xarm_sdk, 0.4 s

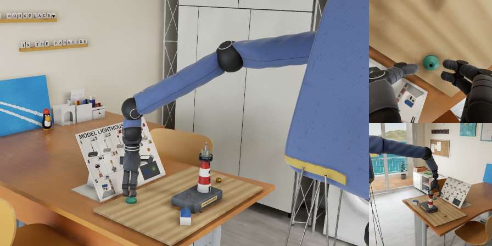R 889 76 56, -1 0 -100, -64 77 0, 49, tips 0 -37 160, 15 35 161, -15 35 161. Base. Camera -431 1226 834, 65 -71 -26, -73 -68 4
arm.set_servo_cartesian([888.7, 75.8, 55.6, 179.7, -0.5, -140.0])
arm.set_gripper_position(276)
arm.move_thumb(0.0, -36.8, 159.9)
arm.move_index(15.2, 35.2, 160.7)
arm.move_middle(-15.2, 35.0, 161.1)
base.move(0.0, 0.0, 0.0)

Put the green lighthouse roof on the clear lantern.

arm.set_servo_cartesian([890.6, 76.9, 38.2, 179.8, -0.4, -140.0])
arm.set_gripper_position(278)
arm.move_thumb(0.0, -37.1, 160.1)
arm.move_index(15.2, 35.3, 160.6)
arm.move_middle(-15.2, 35.1, 160.9)
